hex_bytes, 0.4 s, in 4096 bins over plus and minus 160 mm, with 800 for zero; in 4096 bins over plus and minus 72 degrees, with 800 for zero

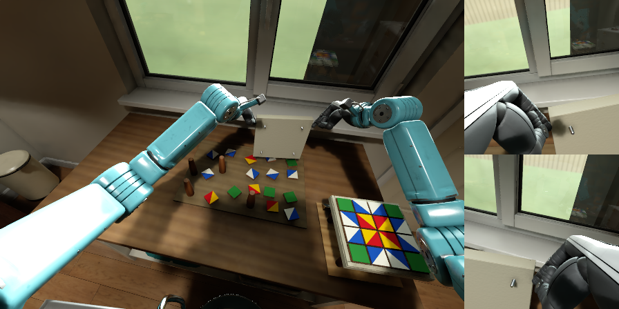R 276 389 478, -51 84 20, 30 -4 95, 0, tips 21 44 80, 17 50 125, 6 43 74. L 72 391 498, 53 84 11, 14 4 -99, 0, tips 21 -44 80, 17 -48 124, 6 -43 74. Base. Head 5 48. Camera 1381, 0 74 67, 100 0 0

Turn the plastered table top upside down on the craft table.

800800800800800800FFF800800800800800800800800800800800800800800800FFF8008008008008008008008008008168DB80F800800
